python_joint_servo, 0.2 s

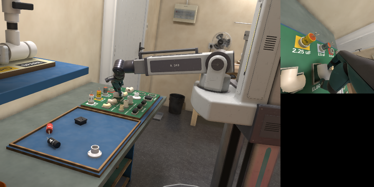R joints 17 78 45 -42 -66 50, 547 -278 872, -30 -17 -94, 49 -87 0, 13, tips 15 22 122, 15 67 123, 7 33 70, -8 29 64, -17 31 56. Torso joints 678. Base. Camera 383 1162 1337, 2 -95 -30, -99 -5 11
arm.servo_j([0.305, 1.354, 0.045, -0.736, -1.148, 0.875])
arm.gripper.move(0.013)
arm.move_thumb(0.015, 0.022, 0.122)
arm.move_index(0.015, 0.067, 0.123)
arm.move_middle(0.007, 0.033, 0.070)
arm.move_ring(-0.008, 0.029, 0.064)
arm.move_little(-0.017, 0.031, 0.056)
torso.move(0.678)
base.move(0.000, 0.000, 0.000)

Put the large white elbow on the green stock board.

arm.servo_j([0.295, 1.344, 0.045, -0.772, -1.141, 0.892])
arm.gripper.move(0.001)
arm.move_thumb(0.016, 0.035, 0.118)
arm.move_index(0.017, 0.053, 0.120)
arm.move_middle(0.007, 0.032, 0.070)
arm.move_little(-0.016, 0.031, 0.057)
